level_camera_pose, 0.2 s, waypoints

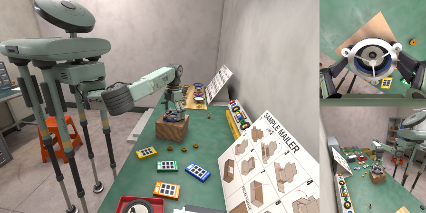R 68 410 832, 0 100 0, 52 0 -85, 120. Base. Camera 533, -1 40 92, 100 2 0
R517602458500600500552500415120 B500500500

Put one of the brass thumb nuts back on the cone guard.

R517596457500600500552500415120
